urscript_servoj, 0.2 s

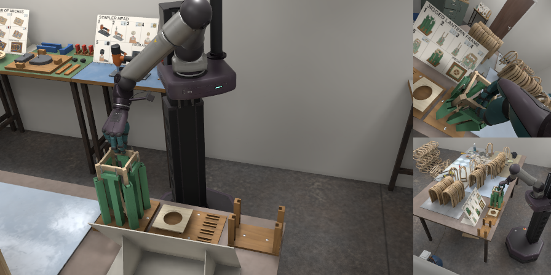R joints 9 53 -59 125 -61 -53 65, 334 -329 277, 2 -1 -100, 83 -55 2, 3, tips 15 37 124, 23 55 125, 6 55 125, -10 43 56, -22 41 51. Torso joints 811. Base. Camera 1538 -387 1086, -80 24 -55, 30 95 -2
servoj([0.1622, 0.9188, -1.0341, 2.1810, -1.0696, -0.9329, 1.1422])
rq_move(246)
set_thumb([0.015, 0.037, 0.124])
set_index([0.023, 0.055, 0.125])
set_middle([0.006, 0.055, 0.125])
set_ring([-0.010, 0.043, 0.056])
set_little([-0.022, 0.041, 0.051])
set_torso([0.811])
set_base([0.000, 0.000, 0.0000])

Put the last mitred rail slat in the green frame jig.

servoj([0.1692, 0.9332, -1.0231, 2.1803, -1.0492, -0.9391, 1.1287])
rq_move(255)
set_thumb([0.016, 0.050, 0.120])
set_index([0.022, 0.048, 0.123])
set_middle([0.006, 0.049, 0.122])
set_ring([-0.011, 0.043, 0.055])
set_little([-0.021, 0.041, 0.051])
set_base([0.000, 0.000, 0.0001])
